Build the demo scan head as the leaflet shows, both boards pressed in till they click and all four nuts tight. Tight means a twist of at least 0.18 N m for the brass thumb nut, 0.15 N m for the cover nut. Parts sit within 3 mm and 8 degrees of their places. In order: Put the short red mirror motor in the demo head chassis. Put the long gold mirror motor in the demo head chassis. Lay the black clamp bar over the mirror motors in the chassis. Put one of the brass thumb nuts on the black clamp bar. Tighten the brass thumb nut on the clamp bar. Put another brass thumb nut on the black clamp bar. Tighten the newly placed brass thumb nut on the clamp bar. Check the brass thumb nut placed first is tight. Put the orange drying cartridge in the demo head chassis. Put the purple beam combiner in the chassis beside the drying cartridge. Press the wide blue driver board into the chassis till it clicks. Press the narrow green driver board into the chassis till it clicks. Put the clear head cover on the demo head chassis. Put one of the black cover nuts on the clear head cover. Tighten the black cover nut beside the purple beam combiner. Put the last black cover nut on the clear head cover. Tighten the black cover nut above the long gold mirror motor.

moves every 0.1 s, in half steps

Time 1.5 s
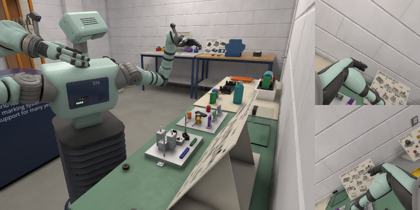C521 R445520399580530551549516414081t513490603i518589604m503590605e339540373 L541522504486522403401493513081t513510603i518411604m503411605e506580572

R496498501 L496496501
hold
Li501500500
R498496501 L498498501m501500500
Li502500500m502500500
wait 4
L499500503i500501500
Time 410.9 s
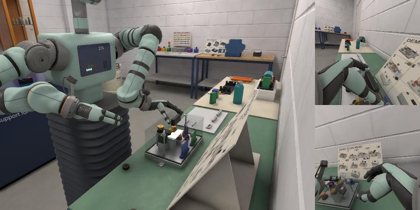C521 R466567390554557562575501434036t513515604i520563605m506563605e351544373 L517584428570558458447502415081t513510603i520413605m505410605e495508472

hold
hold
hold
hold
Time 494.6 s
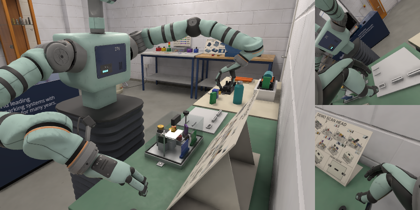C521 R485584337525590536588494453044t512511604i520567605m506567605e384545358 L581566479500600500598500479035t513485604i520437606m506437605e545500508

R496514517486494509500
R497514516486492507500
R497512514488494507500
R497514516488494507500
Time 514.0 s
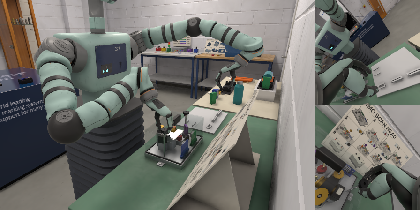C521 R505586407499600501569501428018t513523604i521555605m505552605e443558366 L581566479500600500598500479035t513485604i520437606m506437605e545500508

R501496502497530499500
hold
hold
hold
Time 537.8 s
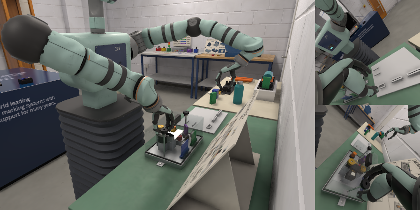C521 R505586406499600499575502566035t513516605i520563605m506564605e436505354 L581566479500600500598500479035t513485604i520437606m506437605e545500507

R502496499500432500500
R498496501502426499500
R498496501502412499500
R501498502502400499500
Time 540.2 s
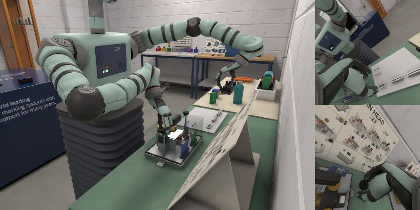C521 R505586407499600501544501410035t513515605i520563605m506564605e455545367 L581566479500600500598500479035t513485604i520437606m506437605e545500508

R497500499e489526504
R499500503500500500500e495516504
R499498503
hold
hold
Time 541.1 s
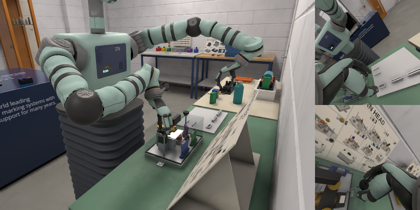C521 R505586407500600501544501410035t513515605i520563605m506564605e453547367 L581566479500600500598500479035t513485604i520437606m506437605e545500508

hold
Rt500506500i500496500m500497500
Rt500507500i500495500m500495500
Ri500495500
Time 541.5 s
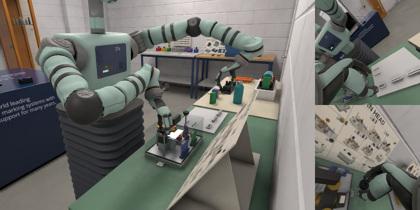C521 R505586407500600501544501410029t513519605i520560605m506561605e453547367 L581566479500600500598500479035t513485604i520437606m506437605e545500508

Rt500505500i500495500m500495500
Rt500505500i500495500m500496500
Ri500495500m500496500
Rt500499500i499500500m500495500
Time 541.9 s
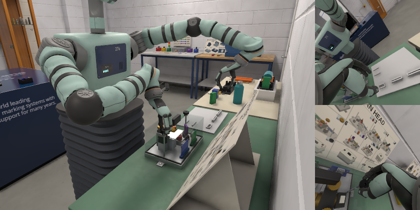C521 R505586407500600501544501410021t513523605i521556606m506557605e453547367 L581566479500600500598500479035t513485604i520437606m506437605e545500508

Rt500504499i499497499m500499500
Rt501509498i499495499m500498499
Rt501511497m500498498
R497496503500512500500t501509498
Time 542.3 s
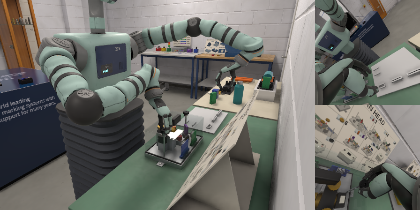C521 R505586407500600501544501410020t513524605i520556606m506556605e453547367 L581566479500600500598500479035t513485604i520437606m506437605e545500508

R497496503500552500500e560400512
R498496501500590500500i499494498m500496499
R500494500498606501500
R499494503498608501500t501510497i499493498m499496499
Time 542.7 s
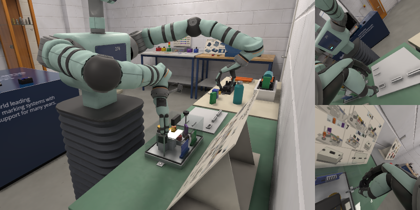C521 R506586407500600500488500401019t512524605i521556606m506556605e468524373 L582566479500600500598500479035t513485604i520437606m506437605e545500508

R499494503500608500500t502511497m499495499
R500494500502606499500
R497494499502606499500i498493498m500495498e513484517
R497496499500606500500
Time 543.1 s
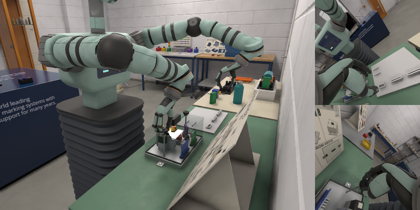C521 R506586407500600500419500441019t513525604i521556606m505556605e473515380 L582566479500600500598500479035t513485604i520437606m506437605e545500508

R499496498500606500500e495502493
R499494498502604499500
R497496499502604499500
R497496499500604500500e464514460
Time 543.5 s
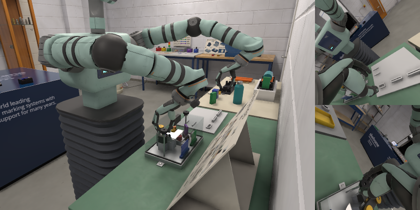C521 R506586407500600499402500519019t513525605i520556606m505556605e470515376 L581566479500600500598500479035t513485604i520437606m506437605e545500508

R497496497500604500500
R497496497502604499500e441524445
R496496500502604499500e427530442
R495496498500606500500
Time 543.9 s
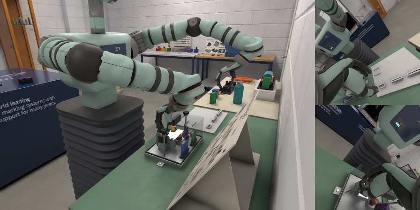C521 R506586407499600499446500584019t513525605i520556606m505556605e457520364 L581566479500600500598500479035t513485604i520437606m506437605e545500508

R495496498500606500500
R496496500501604497500e425484460
R494496500501604497500
R494496500499600498500
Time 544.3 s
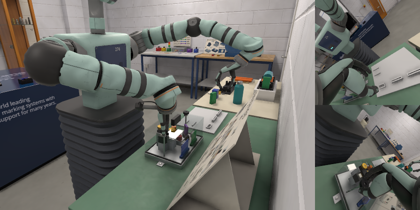C521 R506586406499600500525501597019t513525604i520556606m505556605e441517355 L581566479500600500598500479035t513485604i520437606m506437605e545500508

R496496500499584498500t500509497
R496496501499570498500e491436503
R494496502499566498500e505432513
R493496503500560500500e500472506
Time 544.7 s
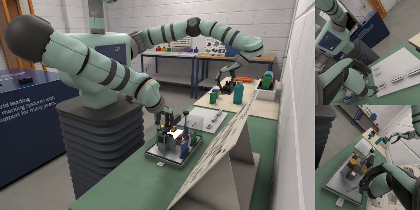C521 R505586406499600500575501566019t513525604i521557606m505556605e438504355 L581566479500600500598500479035t513485604i520437606m506437605e545500508

R493496505500556500500e481528488 Le502506499
R494496502499556498500e474564482
R494496500499564498500e482566485
R494498502497584499500
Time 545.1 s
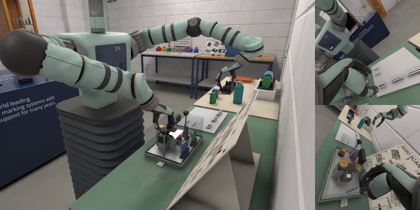C521 R505586407499600501596501526019t511526604i520557606m505557605e433513352 L581566479500600500598500479035t513485604i520437606m506437605e545500508

R497496503497600499500
R499496503497606499500
R501496502497606499500
R500496500496606500500e601490552
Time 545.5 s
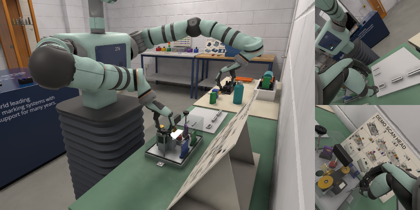C521 R505586407500600502586501450019t512525604i520556605m505556605e447520357 L581566479500600500598500479035t513485604i520437606m506437605e545500508

R500496500496588500500
R500494500496546500500
R497494499496512501500t502511497
hold
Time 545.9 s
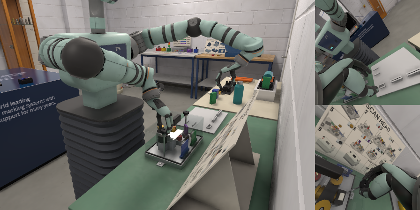C521 R506586407501600501559500419019t511524604i520555605m505555604e458517364 L582566479500600500598500478035t513485604i520437606m506437605e545500508

hold
R497496499
Rt501509498i499496499m500498499
Rt500503500i500499500m500499500
Rt500499500i500501500m500501500
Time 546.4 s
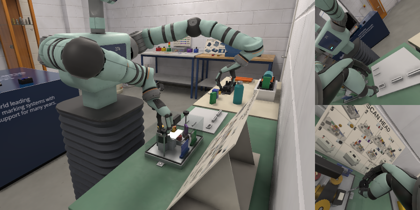C521 R505586407500600500559500420020t512523605i520555605m505555604e458516364 L581566479500600500598500479035t513485604i520437606m506437605e545500508

Rt500499500i500501500m500501500
Rt500499500i500502500m500502500
Rt500498500i500503500m500503500
Rt500494500i500506500m500506500
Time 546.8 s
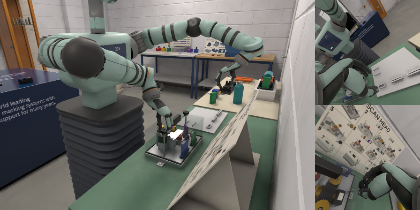C521 R505586407500600500560500420024t512521605i520558605m505557605e458516364 L581566479500600500598500479035t513485604i520437606m506437605e545500508

hold
hold
Rm500502501
hold
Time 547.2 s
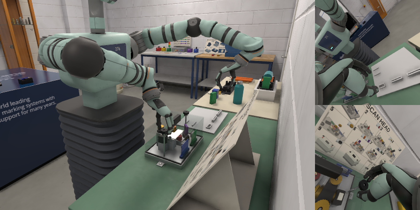C521 R505586407500600500560500420034t512516605i520562605m505562605e458516364 L581566479500600500598500479035t513485604i520437606m506437605e545500508

hold
R498498501500494500500
R496498501500456500500
R494498502500416500500
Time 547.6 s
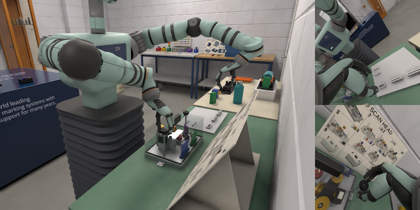C521 R506586407500600500570500429035t512516605i520563605m505563606e454518362 L582567479500600500598500479035t513485604i520437606m506437605e545500508

R493496498502398499500
R493496498502392499500e405494456
R495496498501390497500
R497498499501394497500
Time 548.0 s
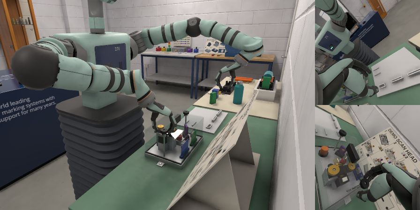C521 R504586407498600500600502501035t512516605i520563605m505563606e436518353 L581566479500600500598500479035t513485604i520437606m506437605e545500508

R500496500502408499500e480456497
R503494501504424499500e504444505
R502494499504430499500
R503496497500430500500e512502504
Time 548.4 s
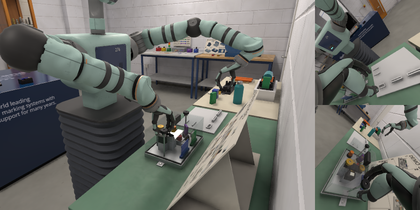C521 R504587407499600500580501559035t512516605i520563605m505563606e435508353 L581567479500600500598500479035t513485604i520437606m506437605e545501508

R504494499499428498500
R498496501502422499500
R498500501503410501500
R501496502502398499500
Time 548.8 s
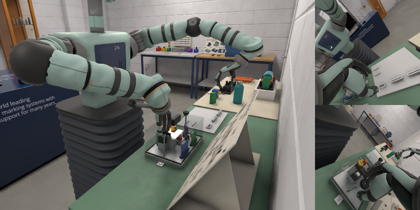C521 R505586406499600499532501595035t512516605i520563605m505563606e439518354 L581566479501600500598500479035t513485604i520437606m506437605e545500508

R503496503502394499500
R504498505500394500500
R502496506498394501500
R500496504497394499500e581498551
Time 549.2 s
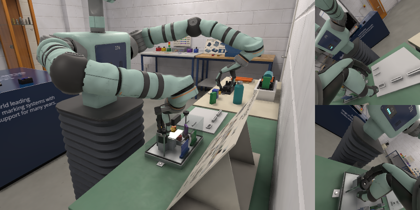C521 R506586407500600501453499588035t512516605i520563605m505563606e454524362 L582566479500600500598500479035t513485604i520437606m506437605e545500508

R499498503497392499500
R498498501496394500500
R499494503496394500500
R499496503496394500500e545482547
